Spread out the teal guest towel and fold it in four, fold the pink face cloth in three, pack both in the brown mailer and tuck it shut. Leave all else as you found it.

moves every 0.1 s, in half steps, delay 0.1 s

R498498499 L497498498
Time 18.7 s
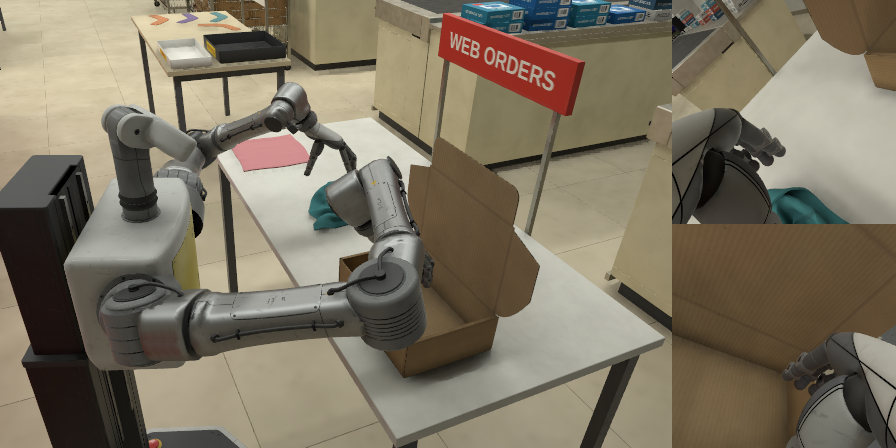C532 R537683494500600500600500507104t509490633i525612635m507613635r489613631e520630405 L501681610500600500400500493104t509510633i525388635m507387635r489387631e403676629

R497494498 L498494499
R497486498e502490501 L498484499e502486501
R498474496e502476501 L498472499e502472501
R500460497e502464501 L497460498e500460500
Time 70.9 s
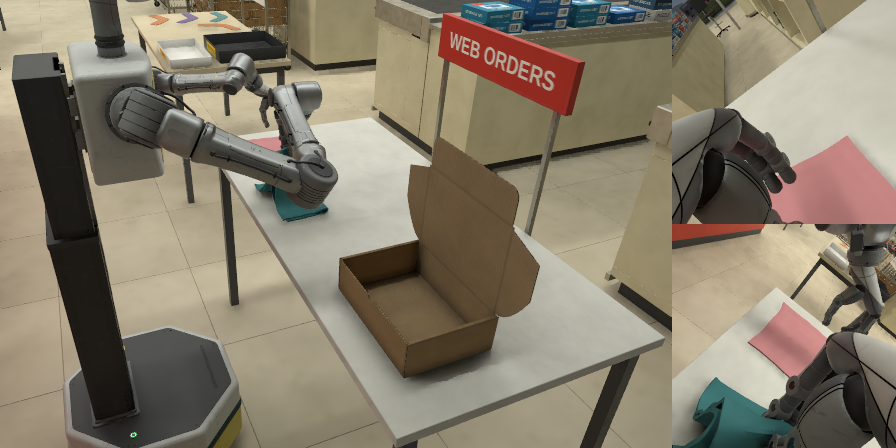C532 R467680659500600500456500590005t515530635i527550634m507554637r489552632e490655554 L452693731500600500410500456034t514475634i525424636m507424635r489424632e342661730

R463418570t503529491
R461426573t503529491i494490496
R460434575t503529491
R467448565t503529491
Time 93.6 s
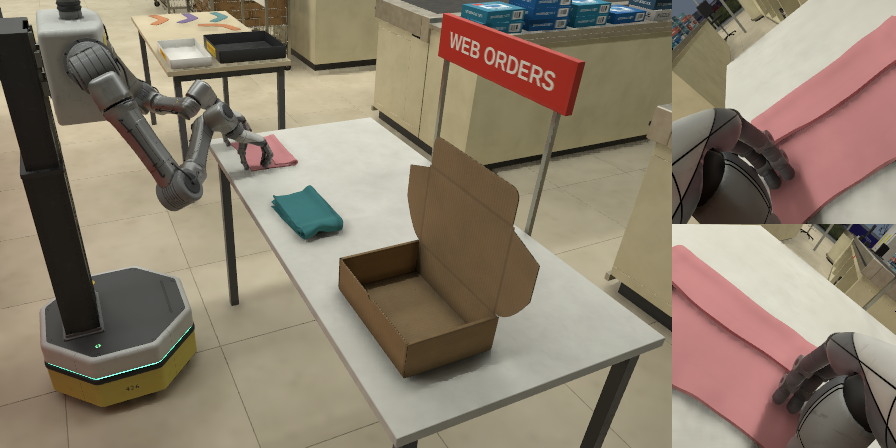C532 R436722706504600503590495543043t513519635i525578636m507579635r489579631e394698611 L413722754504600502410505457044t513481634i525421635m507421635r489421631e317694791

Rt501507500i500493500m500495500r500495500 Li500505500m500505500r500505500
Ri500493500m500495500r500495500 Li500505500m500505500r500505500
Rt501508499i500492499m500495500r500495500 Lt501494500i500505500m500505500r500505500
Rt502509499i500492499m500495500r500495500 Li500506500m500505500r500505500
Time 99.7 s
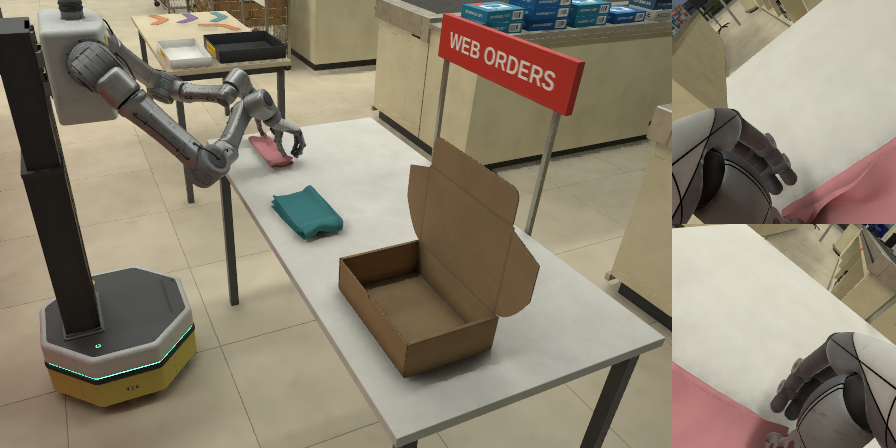C532 R466714719499600500590501543026t515530633i525572635m507573635r489573631e413685628 L443714767499600500409500458030t515473634i525426635m506426635r489426631e341682791

R504444485504474498500t499492501i500506501m500506500r500506500 L502446501500524497500t499505500i500495500m500495500r500495500
R495462468507454498500t499491500i500509500m500509500r500509500 L491466495498544496500t499508500i500492500m500492500r500492500e483470545
R491482453510438497500t498490500i500510500m500510500r500510500 L482484494498560496500t498510500i500490500m500490500r500490500
R492492445510430497500t498490500i500511500m500510500r500511500 L481494492498568496500t498510500i500490500m500490500r500490500
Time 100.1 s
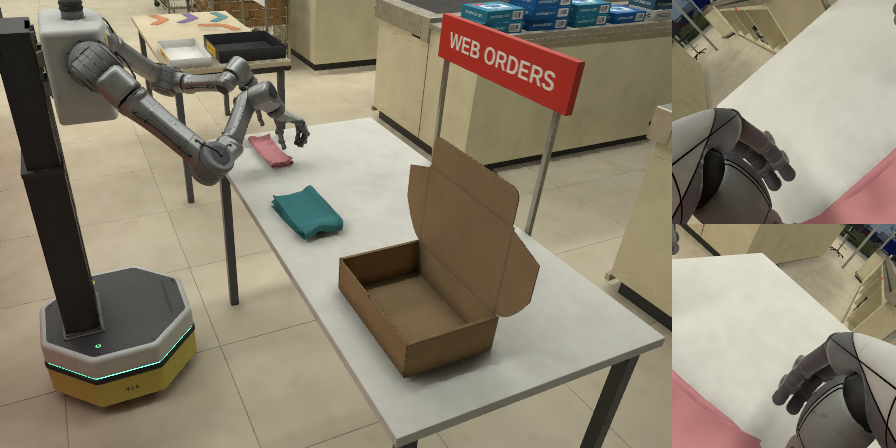C532 R466705715501600504574497567046t514520634i525582635m507582635r489583632e416680616 L443706767502600500401502484046t514480634i525418635m506418635r489418631e338676799

R491496443510426497500t498489500i500511500m500510500r500511500 L481500492496572495500
R491496443511424499500i500507500m500507500 L481500492496574495500
R491496443513424500500m500504500 L479500494496574495500
R491496443513424500500t500499500 L479500494496572495500
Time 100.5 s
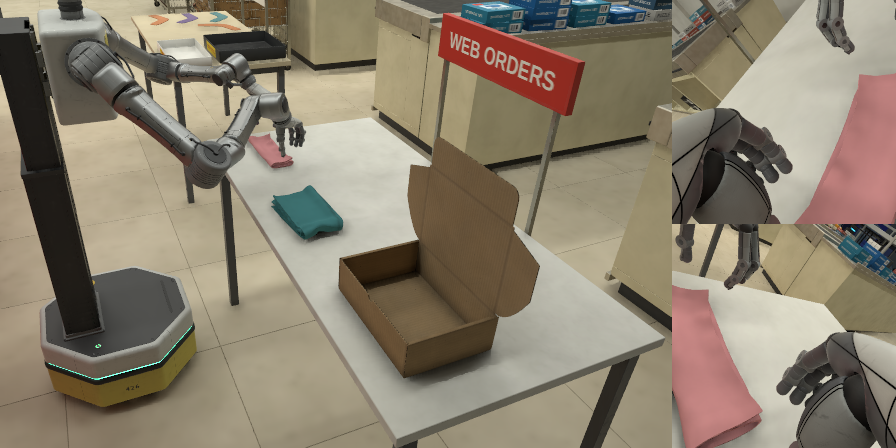C532 R465705703499599510530490595067t512509634i525592635m507592635r489593632e419669597 L439706765504600498406505535059t512487634i525412635m506411635r489411631e333668809

R491496443511426499500 L479502494495572496500
R493494444511426499500 L479500494495572496500
R493494447511428499500 L481500492495570496500
R491494453510434500500 L482500494495564496500
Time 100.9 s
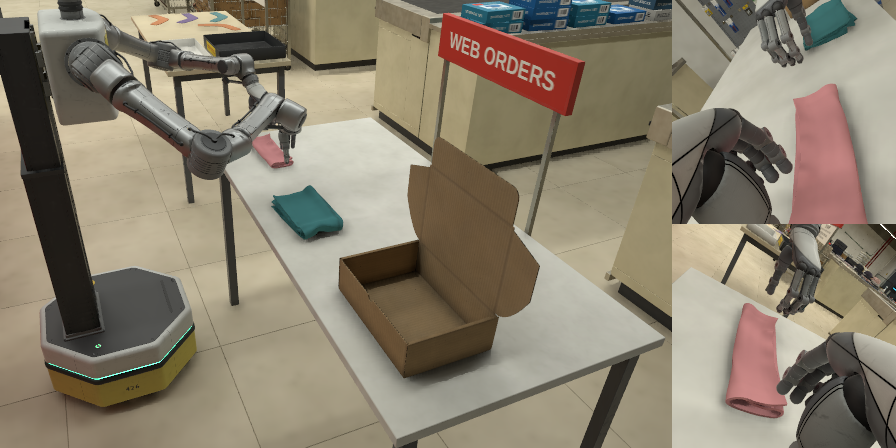C532 R463705692495599516478483596067t512509634i525592635m507592635r489594632e422659591 L435707763505600494435508576059t512487634i525412635m506411635r489411631e335658815

R493496464507448501500 L486498495497550498500
R496496476504466501500 L490498497498534499500
R496498489502482501500
L496498499
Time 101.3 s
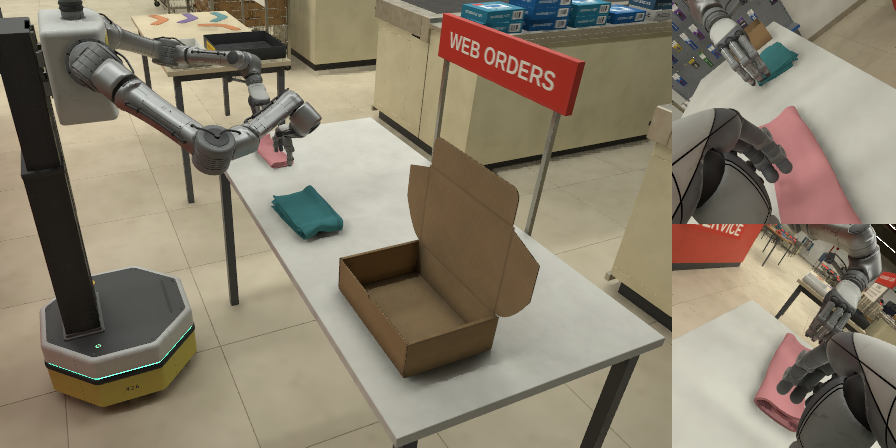C532 R463704687490598519453479586067t512509634i525592635m507592635r489594632e424658593 L434707762505599491457510590059t512487634i525412635m506411635r489411631e339656814

R496498499 L497498500500500500500
hold
R498498499
hold
L498498499
R497498500
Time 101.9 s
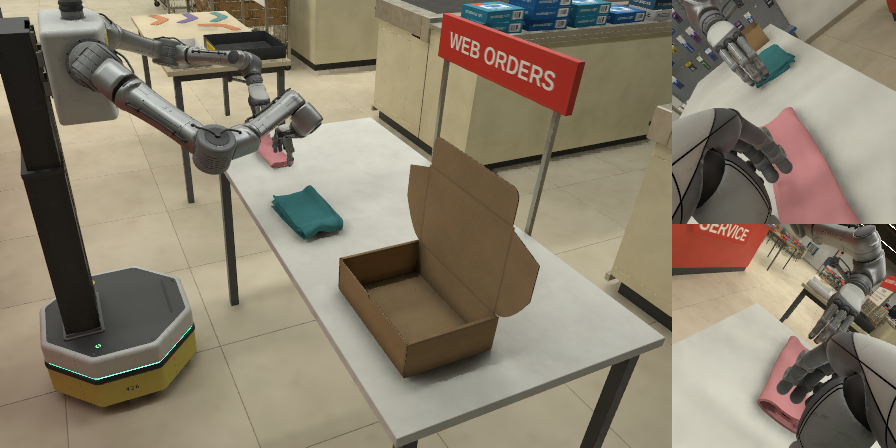C532 R462704687490598518453479586067t512509634i525592635m507592635r489594632e424658593 L434707762505599491457510590059t512487634i525412635m506411635r489411631e339656814

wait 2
R497498500 L499518502
L499540502
L500560503
L500566503
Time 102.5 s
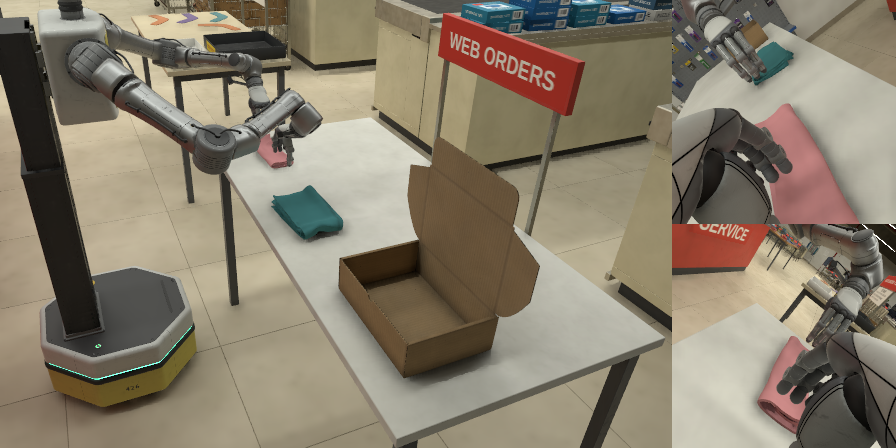C532 R462704687490598518453479586067t512509634i525592635m507592635r489594632e424658593 L434712763505599491457510590059t512487634i525412635m506411635r489411631e339659812

L498552503
L497528500
L497510500
hold
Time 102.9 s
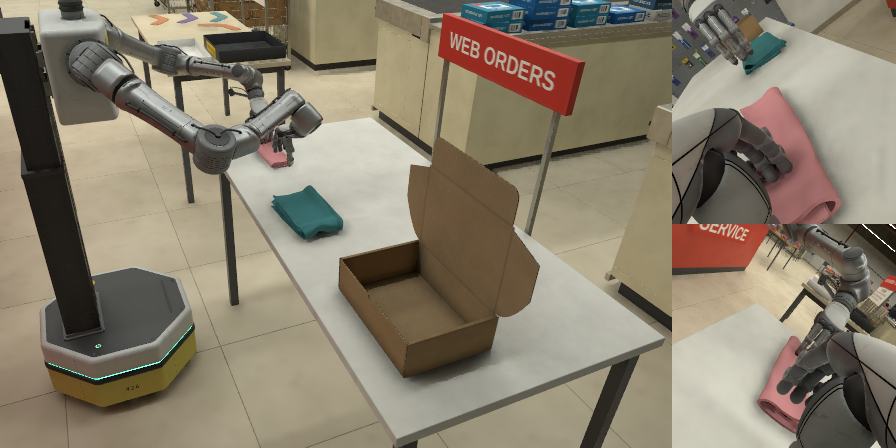C532 R462704687490598518453479586067t512509634i525592635m507592635r489594632e424658593 L434721763505599491457510590059t512487634i525412635m506411635r489411631e339663810

hold
Lt501496499i500502500m500502500r500502500
Lt501493500i500505500m500505500r500505500
Lt501494500
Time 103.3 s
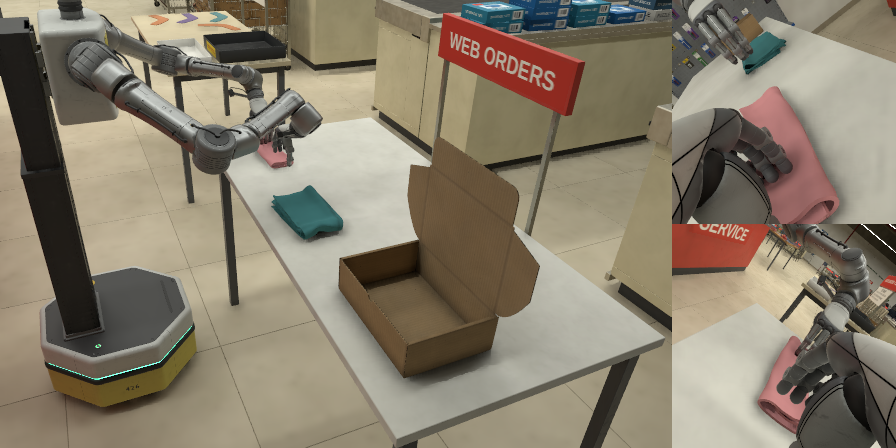C532 R462704687490598518453479586067t512509634i525592635m507592635r489594632e424658593 L434721763505599491457511590055t513484634i525413635m506412635r489413631e339663810

Lt501496500i500505500m500505500r500505500
Lt501496500i500505500m500505500r500505500
Li500505500r500505500
Lt501497500i500505500m500505500r500505500
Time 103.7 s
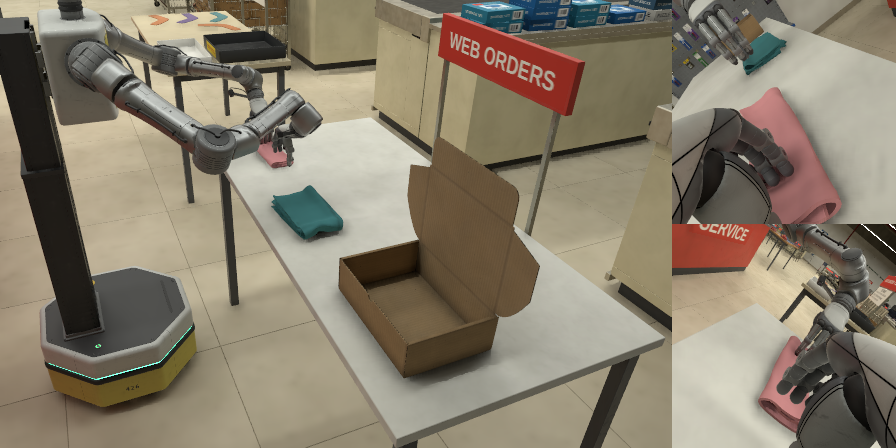C532 R462704687490598518453479586067t512509634i525592635m507592635r489594632e424658593 L434721763505599490457511590046t514479634i525417636m506417635r489419631e339663810

Lt501497500i500505500m500505500r500505500
Lt501496500i500505500r500505500
Li500506500m500505500r500505500
Lt501496500i500506500m500505500r500505500
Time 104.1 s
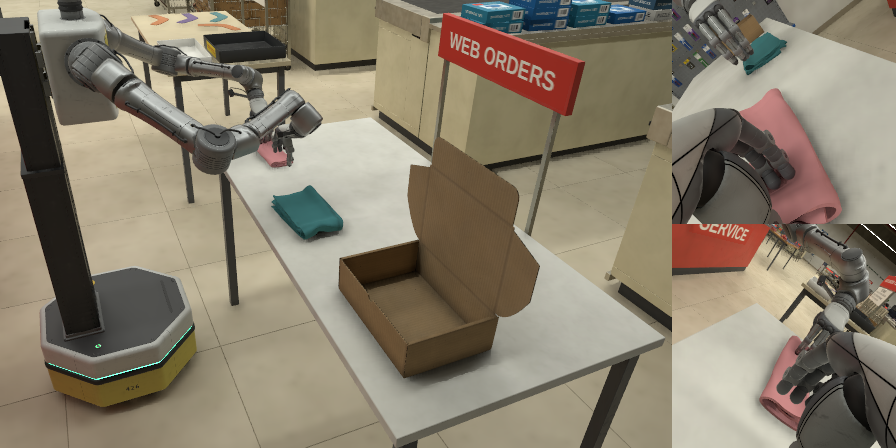C532 R462704687490598518453479586067t512509634i525592635m507592635r489594632e424658593 L434721763505599490457511590038t514475634i525420636m506420635r489425631e339663810

Lt501496500i500506500r500505500
Li500507499m500505500r500505500
Lt501496500i500507499m500505500r500505500
Lt501496500i499507499r500506500
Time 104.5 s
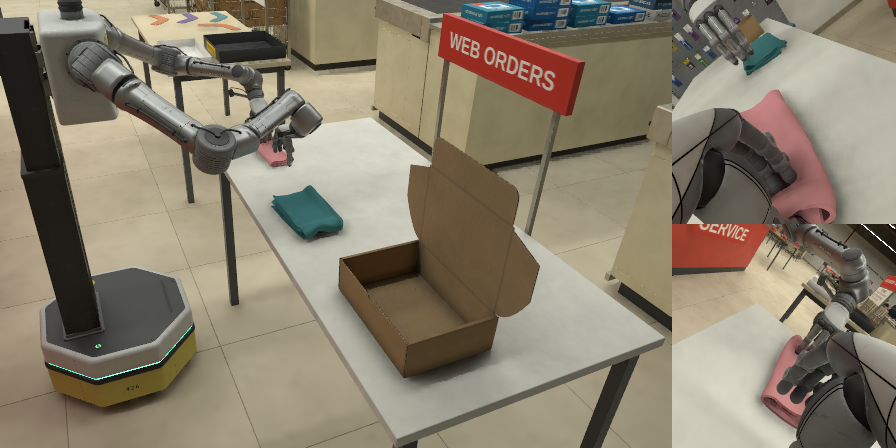C532 R462704687490598518453479586067t512509634i525592635m507592635r489594632e424658593 L434721763505599490457511590029t515471634i525426635m507426635r489431632e339663810

Lm500505500r500506500
Lt501496500i500505500r500506500
Lm500504500r500506499
Lt501496500i500505500m500504500r500507499
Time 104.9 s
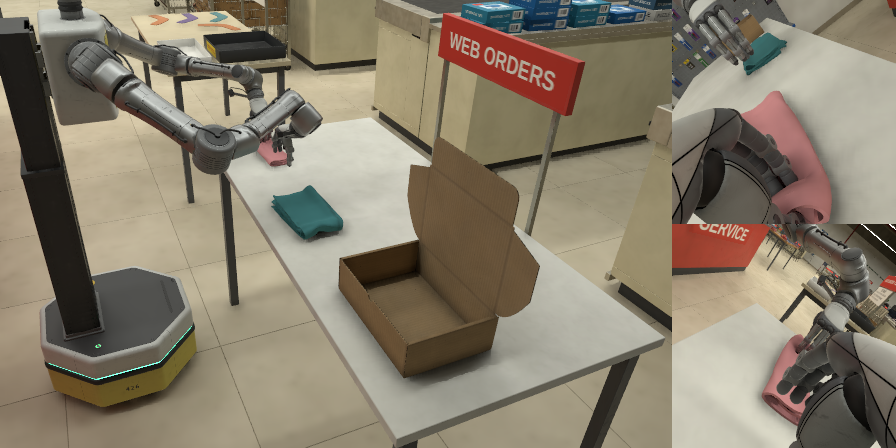C532 R462704687490598518453479586067t512509634i525592635m507592635r489594632e424658593 L434721763505599490457511590021t516467634i525430636m507430635r489437632e339663810

Lt501496500i500506500m500504500r500506499
Lt501495500i500506499m500504500r500505500
Lt501495500i500507499m500504500r500505500
Lt501494499i499502499m500504500r500506500
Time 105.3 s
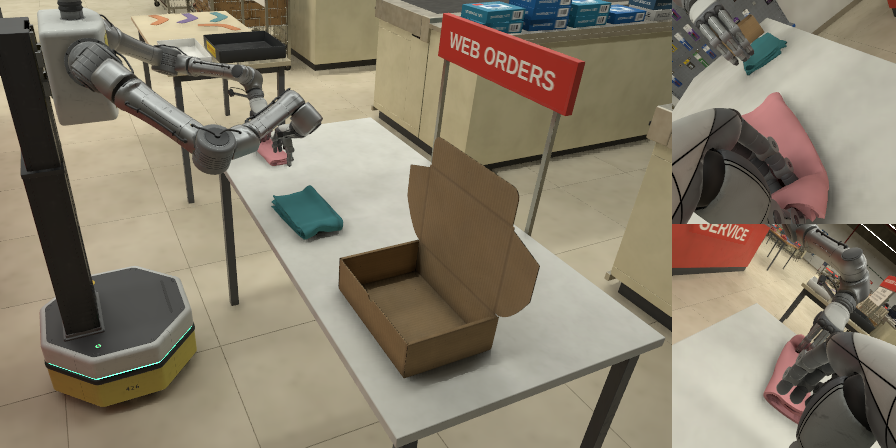C532 R462704687490598518453479586067t512509634i525592635m507592635r489594632e424658593 L435721763505599490457511590015t516465635i526433636m507434635r489442632e339663810

Lt501493499m500505500r500506499
Lm500505500
Lt500498500i500501500m500502500
Lt501490497i500505499m500503499r500495499
Lt502482494i499510497m500505497
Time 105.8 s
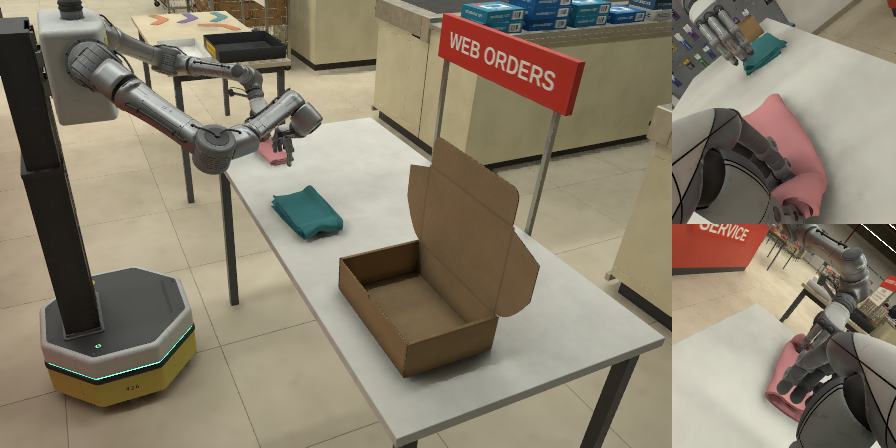C532 R462704687490598518453479586067t512509634i525592635m507592635r489594632e424658593 L434721763505599490457511590013t516464635i525433636m507436636r489446632e339663810

Lt503477491i498513496m499507497
Lt502479492
Lt502481493
Lt502482493
Lt502482493
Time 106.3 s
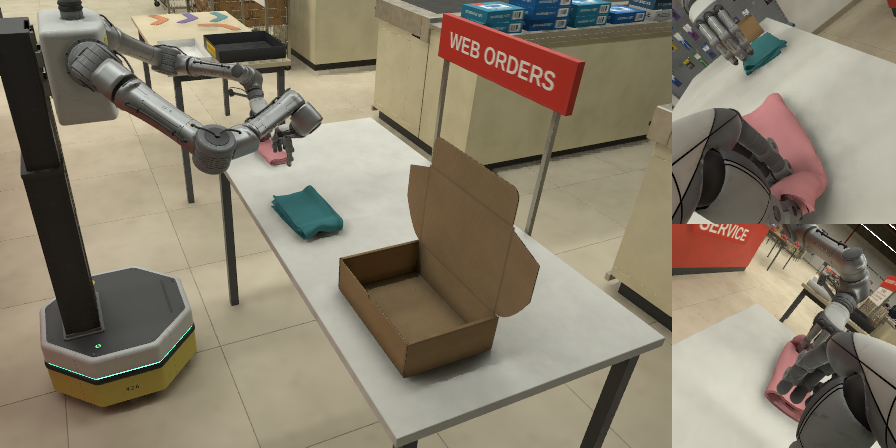C532 R462704687490598518453479586067t512509634i525592635m507592635r489594632e424658593 L434721763505599491457511590006t517458633i524435635m506436635r489441631e339663810

Lt502482493
L498496499t502482493
L499484494t502482493
L503462487t502482493
L508438481t502482494
L511418473502500501500t502483494
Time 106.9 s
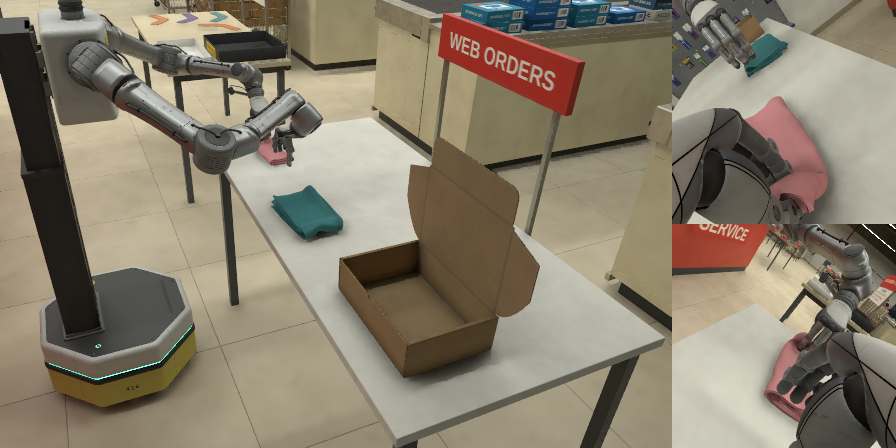C532 R462704687490598518453479586067t512509634i525592635m507592635r489594632e424658593 L435716761505599491457510590005t517458633i524436635m506436635r489441631e340660811

L513410464503500502500t502483493
L516402457506500502500t502482493r500501500
L517398455508500503500t502482493
L515396461508500503500t502482493e549440492
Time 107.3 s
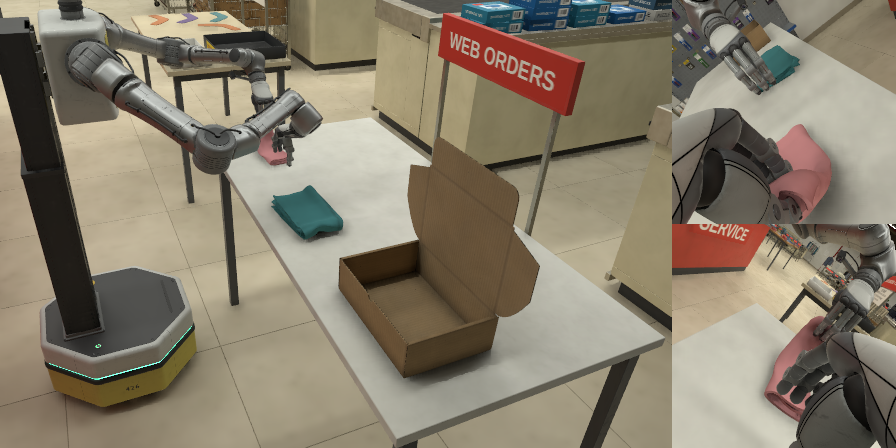C532 R462704687490598518453479586067t512509634i525592635m507592635r489594632e424658593 L438697754503600494457507590005t517457634i524436635m506436635r489441631e348651811

L512400469505500504500t502482493e542438495
L503406487505502504500t502482493
L492414507503502502500t502482493
L482422529504500501500t502482493
